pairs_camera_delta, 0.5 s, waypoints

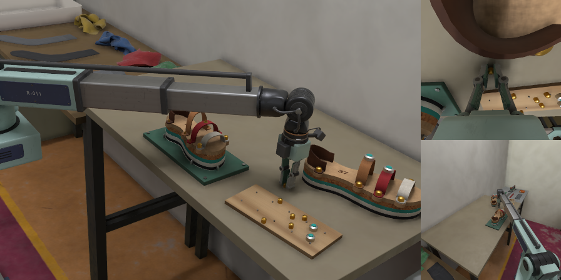R 208 111 1447, -7 88 48, 60 42 -68, 12. Base. Camera 795, 7 -87 -48

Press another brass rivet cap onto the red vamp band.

position x=-11 y=-26 z=-2 grip=-12 | base forward=+0 left=+0 turn_left=+0.0
